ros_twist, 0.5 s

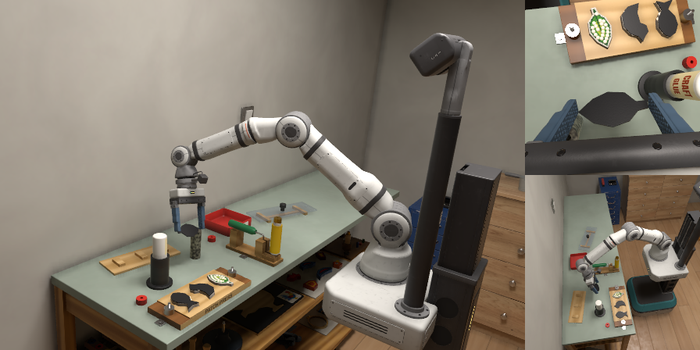R 612 270 947, -34 22 -91, 14 97 18, 90. Base. Camera -323 1311 1564, 52 -80 -29, -82 -56 8

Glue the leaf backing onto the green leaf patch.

twist: {linear: {x: -0.149, y: 0.027, z: -0.006}, angular: {x: -0.59, y: 0.03, z: 1.68}}
gripper: {position: 0.088}
cmd_vel: {linear: {x: 0.000, y: 0.000}, angular: {z: 0.000}}
